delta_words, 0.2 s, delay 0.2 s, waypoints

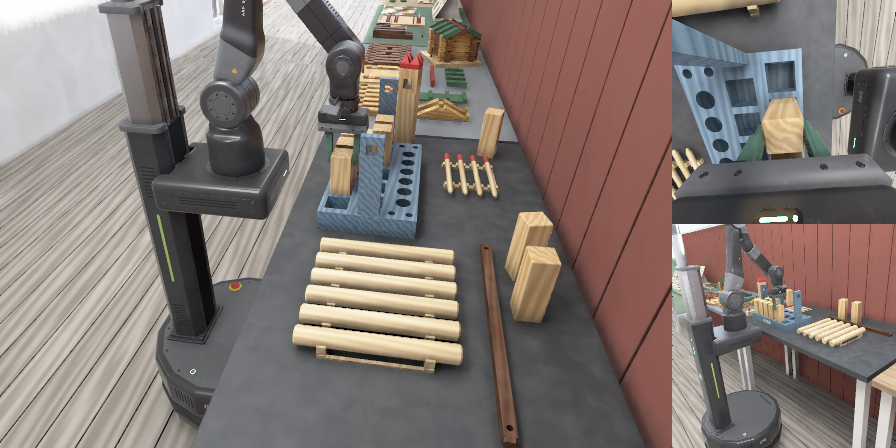R 23 500 1027, 0 100 0, -98 0 17, 49. Base. Camera 1454, 1 56 83, 100 -1 0

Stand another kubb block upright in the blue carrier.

R up 1 tipaway 0 open 8 B500500500
